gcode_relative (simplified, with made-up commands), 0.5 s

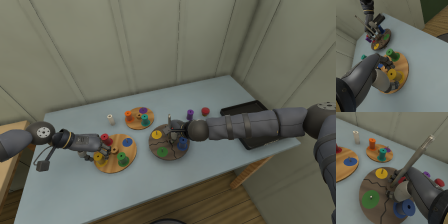R 495 -5 47, -7 30 -95, 97 23 0, 23, tips 15 27 124, 24 64 125, 6 66 126, -10 41 64, -21 39 58. L 400 283 51, 0 -2 -100, -24 97 -2, 42, tips 15 -18 124, 24 -75 125, 6 -75 125, -10 -41 63, -22 -40 56. Base. Head 0 48. Camera 129 0 629, 67 0 -74, 0 -100 0

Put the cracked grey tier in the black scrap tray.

T1 G91 G1 X0.0 Y-0.1 Z67.6 A0.0 B0.0 C0.0 S7.9
T1 M100 (thumb) -0.2 -1.2 1.2
T1 M100 (middle) 0.0 -0.8 0.2
T1 M100 (ring) 0.1 0.0 -4.4
T1 M100 (little) -0.4 0.8 -3.2
T2 G91 G1 X15.2 Y-14.4 Z37.9 A-1.1 B5.6 C-1.9 S42.2
T2 M100 (ring) 0.5 0.6 1.7
T2 M100 (little) -0.4 0.9 1.8
